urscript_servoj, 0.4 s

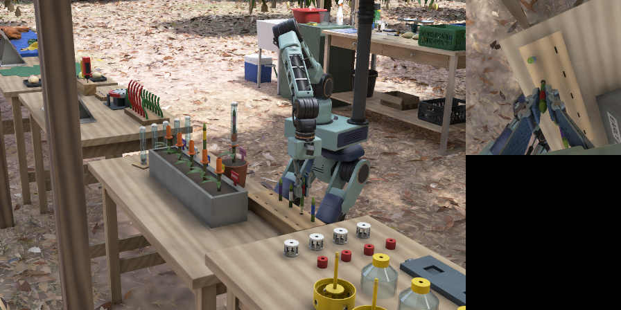R joints -12 46 34 94 -31 51 -10, 461 317 832, 0 0 -100, 93 -36 0, 11. Torso joints 305. Camera 1863 1502 1550, -64 -70 -31, -74 67 1
servoj([-0.2121, 0.7965, 0.6016, 1.6353, -0.5491, 0.8815, -0.1705])
rq_move(235)
set_torso([0.305])

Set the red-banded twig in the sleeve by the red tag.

servoj([-0.2135, 0.7848, 0.6014, 1.6320, -0.5356, 0.8952, -0.1528])
rq_move(238)
